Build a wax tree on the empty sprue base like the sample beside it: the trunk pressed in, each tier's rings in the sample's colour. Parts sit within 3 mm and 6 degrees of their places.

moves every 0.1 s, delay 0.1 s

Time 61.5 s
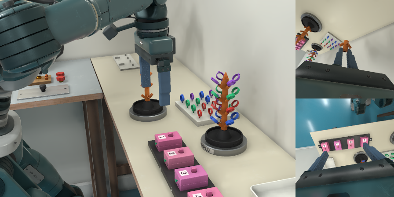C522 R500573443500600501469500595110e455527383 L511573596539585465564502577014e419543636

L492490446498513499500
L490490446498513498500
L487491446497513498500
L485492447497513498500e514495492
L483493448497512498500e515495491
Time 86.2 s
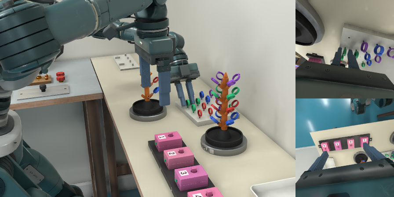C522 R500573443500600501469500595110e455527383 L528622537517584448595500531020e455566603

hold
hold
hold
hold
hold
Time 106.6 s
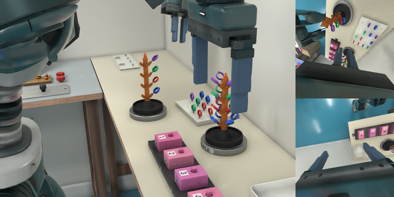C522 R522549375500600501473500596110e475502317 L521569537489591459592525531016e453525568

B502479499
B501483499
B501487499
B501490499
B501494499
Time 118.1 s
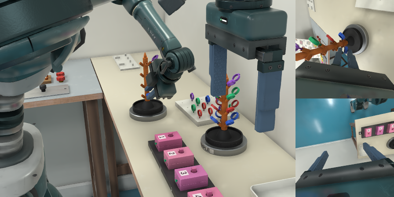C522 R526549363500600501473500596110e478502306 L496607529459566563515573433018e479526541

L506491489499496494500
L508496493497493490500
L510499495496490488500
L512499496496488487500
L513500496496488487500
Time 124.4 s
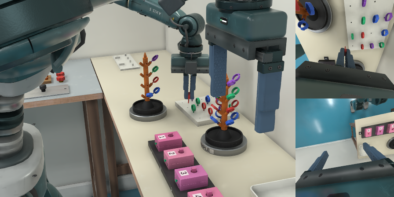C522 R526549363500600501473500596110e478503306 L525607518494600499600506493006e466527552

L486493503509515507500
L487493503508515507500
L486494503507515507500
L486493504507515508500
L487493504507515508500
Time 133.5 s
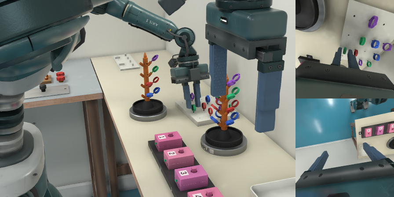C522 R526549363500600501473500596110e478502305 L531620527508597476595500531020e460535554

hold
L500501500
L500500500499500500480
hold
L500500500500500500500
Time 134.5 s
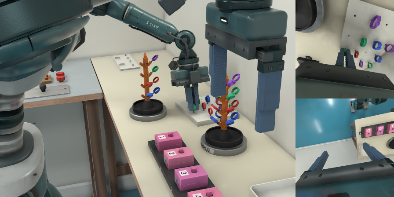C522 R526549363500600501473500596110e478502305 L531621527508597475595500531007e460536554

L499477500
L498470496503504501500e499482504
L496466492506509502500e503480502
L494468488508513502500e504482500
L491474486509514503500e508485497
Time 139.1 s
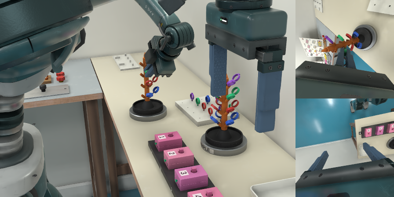C522 R526549363500600501473500596110e478503306 L496591531459566563515573433007e477513544

hold
hold
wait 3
L500500501500500500510
hold
hold
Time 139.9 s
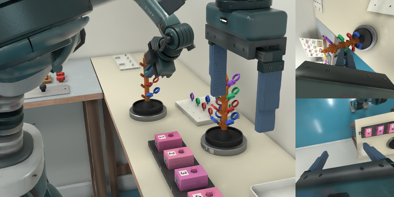C522 R526549363500600501473500596110e478503306 L496592532459566563515573433007e477513544

hold
L500499498
L501496496
L502491491
L503486486
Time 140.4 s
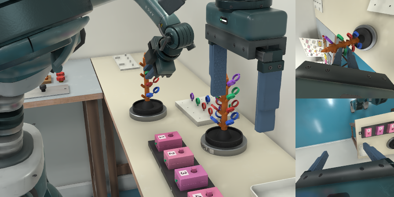C522 R526549363500600501473500596110e478503306 L496591531459566563515573433017e477513544

L504482483500499499503
L507480480499497496500
L509483482498494492500
L511488489497491489500
L513495495496489488500
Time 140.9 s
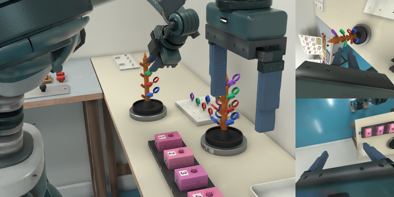C522 R526549363500600501473500596110e478502306 L499582522461569560523571433020e479509541

L514499500496488487500
L513503504495488487500
L513506506495488487500
L513508508495487487500
L513509509495487488500
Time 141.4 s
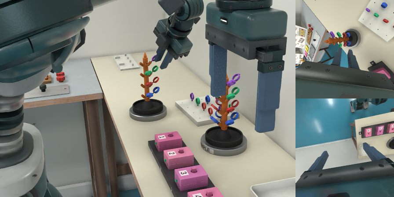C522 R526549363500600501473500596110e478503306 L506582523467582546554557437020e474508545

L513509510495486489500e489502510
L512510511494486489500e490503509
L512512512494486489500
L512513512494486490500
L513513512493485491500
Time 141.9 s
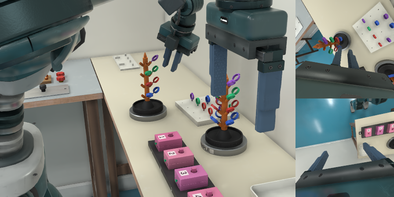C522 R526549363500600501473500596110e478502305 L513587528476592530579536451020e468510551

L513512513493485491500
L512513514493485491500
L512514513493485492500
L512515513492485493500
L512514514492485493500
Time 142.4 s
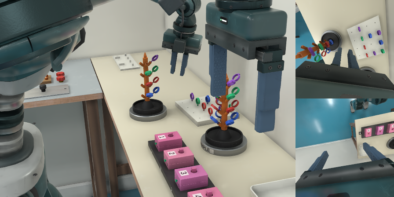C522 R526549363500600501473500596110e478502305 L520595536486598512595517473020e462515555

L512515515492485493500
L512515515492485494500
L512516514491484495500
L513517514491484495500
L512517514491485496500
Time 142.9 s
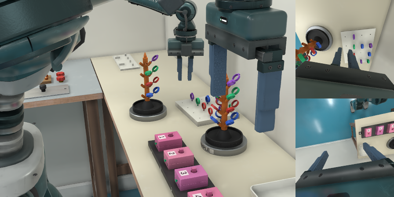C522 R526549363500600501473500596110e478502305 L526603544496600494600504501020e458522557

L511516513491486497500
L509515511492488497500
L507514509493490498500
L505512506495492499500
L504509503496495499500
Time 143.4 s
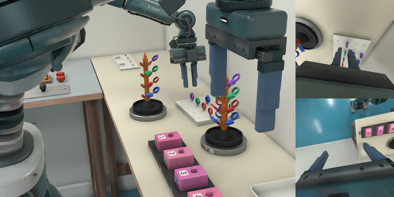C522 R526549363500600501473500596110e478502305 L531612551506598479597500526020e459529556

L502505501498497499500
hold
L500500500
hold
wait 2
L500507499
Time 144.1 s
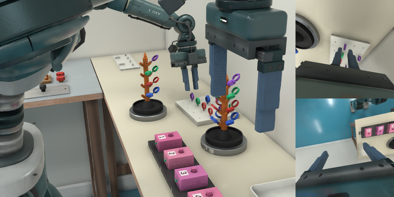C522 R526549363500600501473500596110e478502305 L532614552508597476595500531020e460531555

L501514498499500500500
L501517497
L501514498
L500510499
L500506499
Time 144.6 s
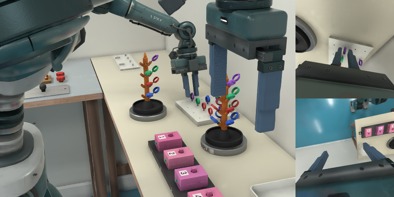C522 R526549363500600501473500596110e478502305 L532621551508596475595500531020e462535553

hold
hold
L500500500500500500480
hold
hold
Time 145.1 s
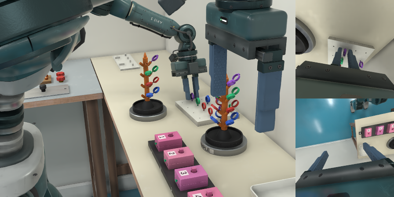C522 R526549363500600501473500596110e478502305 L533622551508596475595500531015e462535553

hold
hold
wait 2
L500496500
L500491500
L500484500
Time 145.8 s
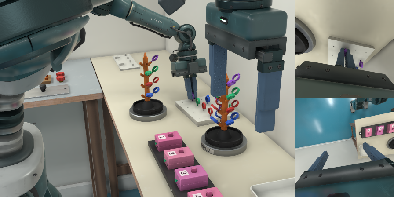C522 R526549363500600501473500596110e478502305 L533622551508596475595500531006e462535553

L500478499501501501500
L499474495503504501500
L499472490506508501500
L499474485508513502500e505479500
L498477482509515503500
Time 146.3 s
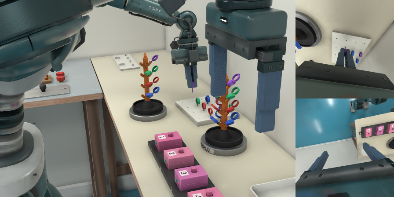C522 R526549363500600501473500596110e478502305 L533610548506598479597500525006e460528556

L496480480510516504500
L495483481510516504500
L495484483509516504500
L493485484509515505500
L492485484509515506500
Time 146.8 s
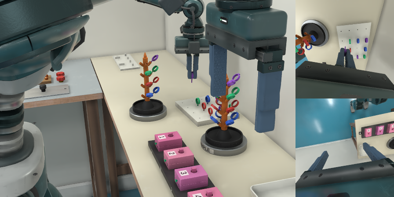C522 R526549363500600501473500596110e478502305 L531599538495600497600505495006e464519554

L491486485508516506500
L490487486507516507500
L490488488508515508500
L489488489508515508500
L488488490507515508500
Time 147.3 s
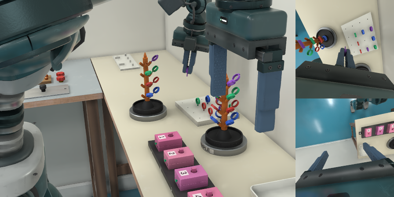C522 R526549363500600500473500596110e478502305 L526591530484598515593520468006e469513550

L486489491506515509500
L485489492506515510500
L485489493507514510500
L484490494506514511500
L483490495506514511500e506490492
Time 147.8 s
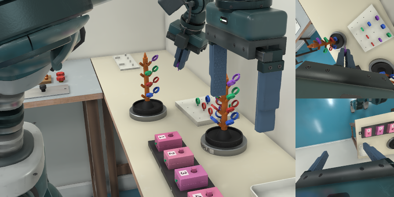C522 R526549363500600501473500596110e478502305 L519585525475591533575540447006e473509546

L482490496506514512500
L481490498505513513500
L481491499505513513500
L480492501505512513500
L479493502505512513500
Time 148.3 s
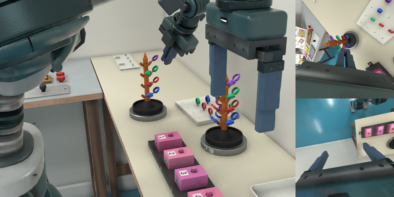C522 R526549363500600501473500596110e478502305 L509579523466580549548560436006e476505543

L479494504504511513500
L481496506503509512500
L485499507503507510500
L489502508502506508500
L493505508
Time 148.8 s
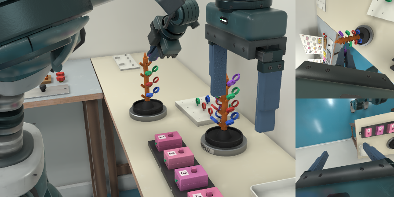C522 R526549363500600501473500596110e478502305 L498577525460568561520572433006e477505542

L496508508
L499507506500500500500
L500503504
L500501501
hold
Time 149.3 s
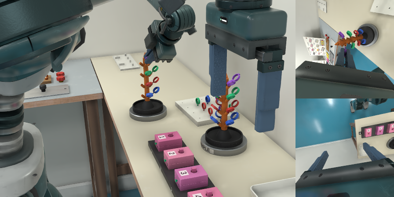C522 R526549363500600501473500596110e478502305 L496580529459566563515573433006e475506544

hold
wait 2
L501501501500499501500
L501502503
L500504504
L499504504
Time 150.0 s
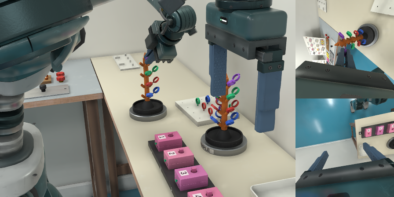C522 R526549363500600501473500596110e478502305 L496580529458566562515573433006e476507544

L499504504
L499504504
L500504504
L500503503
hold
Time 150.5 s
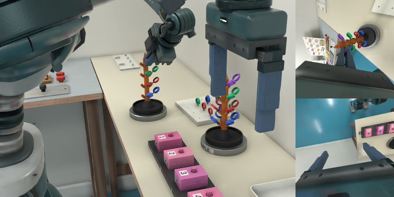C522 R526549363500600501473500596110e478502305 L496582532458566562515573433006e475508545

hold
L500500500
hold
hold
L500500500500500500510
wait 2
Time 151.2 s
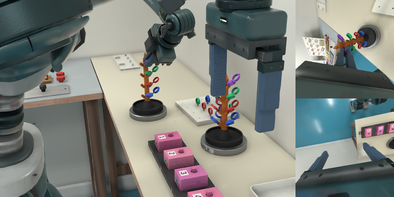C522 R526549363500600501473500596110e478502305 L496583532458566562515573433013e475508545

hold
L500498498
L501496496
L502492492
L503486487e506489491
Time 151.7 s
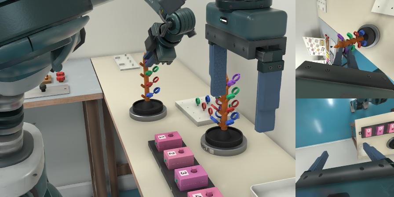C522 R526549363500600501473500596110e478502305 L496581531458566562515573433016e475507544

L504485484500499498507e506485490
L507487486499496495500e503489494
L510492490497494491500e498493500
L513497494495492488500
L515501497495490486500
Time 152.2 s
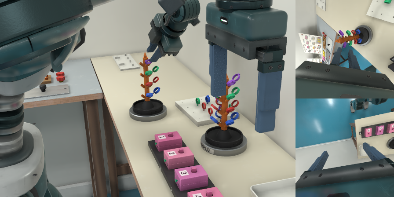C522 R526549363500600501473500596110e478502305 L500575524461572558527569433023e477502541

L516504499495489485500
L516505501494489486500
L516506502493489487500
L516507502493488487500
L516508503494488487500
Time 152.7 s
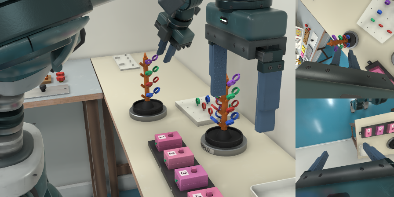C522 R526549363500600501473500596110e478502305 L509577524471586542557551436023e472502546

L517508503493488488500
L517509503493487489500
L516509504492487489500
L516509504492487489500
L516509504492487490500
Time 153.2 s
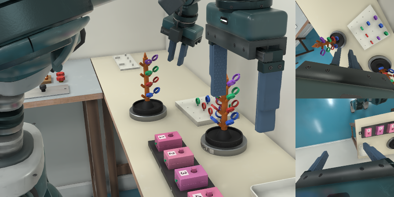C522 R526549363500600501473500596110e478502305 L518582526483595525581528448023e467506550

L517510504492487491500
L517510505491486491500
L516510505490486491500
L516510504490486492500
L516511504490486493500
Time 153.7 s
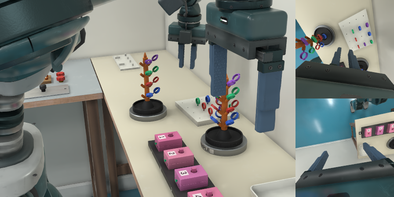C522 R526549363500600501473500596110e478502305 L527588529496600506595505469023e463511554

L517511505490487493500
L517511505489486494500
L517511505489486495500
L517511504489486495500
L516512504488487495500
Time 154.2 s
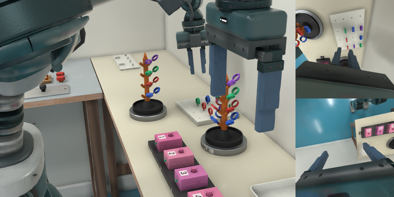C522 R526549363500600501473500596110e478502305 L536594532509599487599491496023e461517555

L516512505488487496500
L517512505488487496500
L517513504487487497500
L517514504487487498500
L517515504487487498500
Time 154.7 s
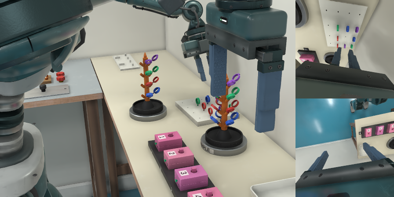C522 R526549363500600501473500596110e478502305 L545601535521592468596486524023e462525555

L516515503487488498500
L515516503487489499500
L514516502488490500500
L512516500490492500500
L509515499493494499500
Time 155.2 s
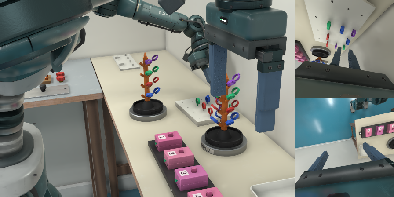C522 R526549363500600501473500596110e478502305 L553610537531582452588493546023e467536550

L506513498495496499500
L504508498497498500500
hold
L500501500
hold
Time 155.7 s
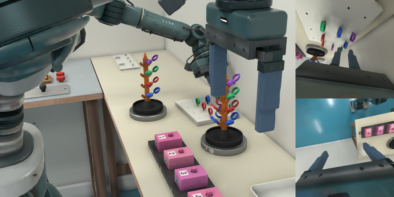C522 R526549363500600501473500596110e478502305 L556614536534579449586496551023e470542545

hold
hold
hold
L501506499
L502513498500500501500
L502516496
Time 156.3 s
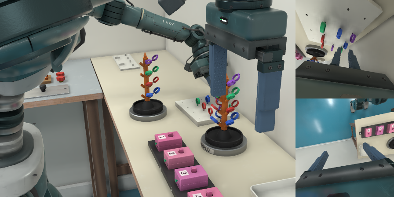C522 R526549363500600501473500596110e478502305 L556615536534579449586496551023e470543545

L502514496
L502510497
L501506498
hold
hold
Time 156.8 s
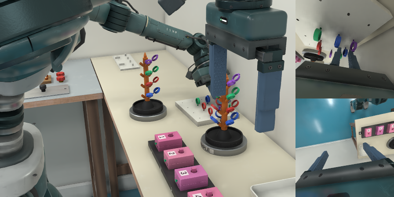C522 R526549363500600501473500596110e478502305 L556622534534579449586497551023e474547540

L500500501500499500484
hold
L500500500
hold
L500500499500501500497
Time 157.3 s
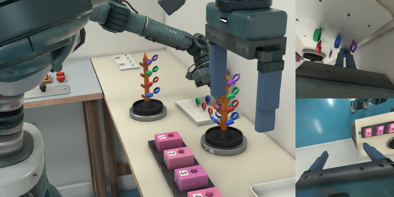C522 R526549363500600501473500596110e478502305 L556622535534579449585497552008e474547540

hold
L500499500
L500496500
L500491500
L500484500
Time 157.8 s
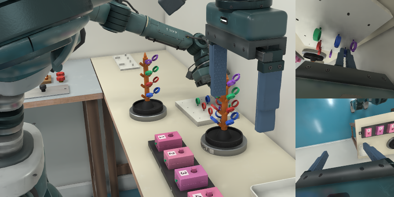C522 R526549363500600501473500596110e478502305 L556621534534579449586497551008e474546540

L499478501
L495475507500500498500
L489474513500501497500
L482473522501503495500e474481525
L475472528501504494500
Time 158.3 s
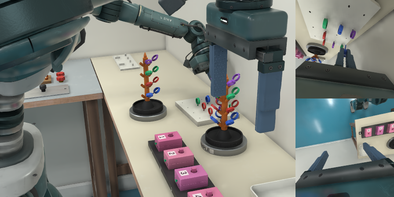C522 R526549363500600501473500596110e478502305 L554610537535578449586494551008e467539549

L470473530501503493500
L467476529501504492500
L464479527502504491500
L461480525502504491500
L458482521502504490500
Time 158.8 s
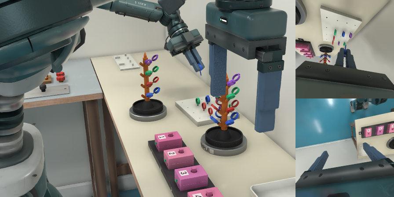C522 R526549363500600501473500596110e478503306 L537595552543575449587480544008e445531561

L456484517502505490500
L454488512503505489500
L453490507503505488500
L452494500504505488500
L452497493504504488500
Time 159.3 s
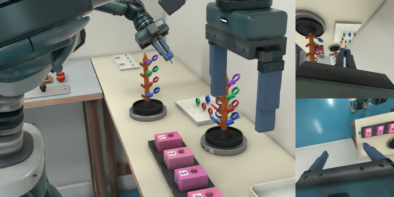C522 R526549363500600501473499596110e478503306 L513587560553568450585460535008e416525565

L454502485504504489500
L457507479505504489500
L461512473505504489500
L466516469504504489500e474493490
L475521467504504490500e482502493
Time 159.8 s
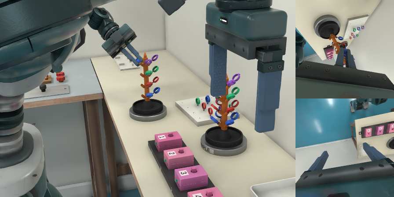C522 R526549363500600501473500596110e478502306 L488589550564560452576439524008e393515559

L484524469504503491500
L495525476504502494500
L503523483503502496500
L507518492
L508512498501500499500
